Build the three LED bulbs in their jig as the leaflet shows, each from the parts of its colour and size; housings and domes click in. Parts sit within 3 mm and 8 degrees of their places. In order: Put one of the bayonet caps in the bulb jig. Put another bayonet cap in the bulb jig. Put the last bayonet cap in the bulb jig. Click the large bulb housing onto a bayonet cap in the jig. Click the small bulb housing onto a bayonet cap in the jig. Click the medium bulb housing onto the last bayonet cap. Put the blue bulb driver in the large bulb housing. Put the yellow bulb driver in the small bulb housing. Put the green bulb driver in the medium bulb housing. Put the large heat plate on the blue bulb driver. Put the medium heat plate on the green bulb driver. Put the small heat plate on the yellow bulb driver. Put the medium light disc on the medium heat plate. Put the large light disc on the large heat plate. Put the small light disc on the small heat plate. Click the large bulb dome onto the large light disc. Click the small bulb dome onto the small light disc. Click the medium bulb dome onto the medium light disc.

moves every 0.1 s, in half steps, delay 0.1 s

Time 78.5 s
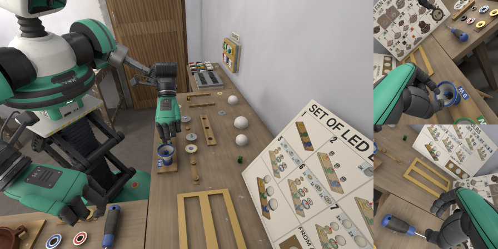C535 R443586300501600500600499499032t515523624i524571625m506570625r490540566l478539559e351585308 L476595369499600498495502600002t515466625i516440626m507456575r490460566l479461560e459582466

L517480603501462502500
L516488605503462500500
L514494603503464500500
L517498603503464500500
L517500603500462500500
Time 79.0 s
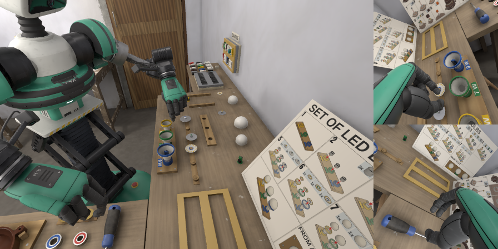C535 R443586300501600500600499499032t515523624i524571625m506570625r490540566l478539559e351585308 L480591395499600499461501592002t515466625i516440626m507456575r490460566l479461560e454579490

L517502606500462500500
L517504606501464502500
L514504596503466500500
L512506580503472500500e458418573
L509506567503476500500e461440554
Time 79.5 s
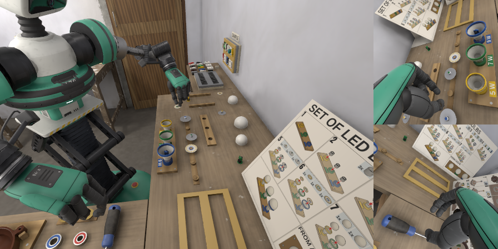C535 R443586300501600500600499499032t515523624i524571625m506570625r490540566l478539559e351585308 L484592419500600498436501576002t515466625i516440626m507456575r490460566l479461560e442567516

L510506565501476502500e449500532
L513510581500470500500e427558517
L515514600502464499500
L515518607503462500500
L515520607504462502500
